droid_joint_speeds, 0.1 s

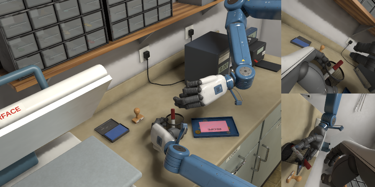R joints 81 60 -122 136 -33 -70 40, 662 -242 190, 86 -40 -31, 46 87 16, 36, tips 21 38 176, 34 95 178, 9 95 178, -14 58 94, -30 56 85. L joints 34 9 -45 73 92 -47 8, 696 -216 61, -47 -80 -37, -86 51 0, 74, tips 22 -18 176, 34 -112 178, 9 -114 178, -15 -61 80, -31 -59 72. Torso joints 495. Camera 756 730 861, 7 -84 -54, -100 -2 -9

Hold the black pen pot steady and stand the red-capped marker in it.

[0.03, 0.08, 0.02, 0.10, 0.03, 0.01, -0.06, 0.73, 0.000, 0.000, 0.000, 0.000, 0.000, 0.000, 0.000, 0.000, 0.000, 0.000, 0.000, 0.000, 0.000, 0.000, 0.000, 0.00, 0.00, 0.00, 0.00, 0.00, 0.00, 0.00, 0.57, 0.000, 0.000, 0.000, 0.000, 0.000, 0.000, 0.000, 0.000, 0.000, 0.000, 0.000, 0.000, 0.000, 0.000, 0.000, 0.000]
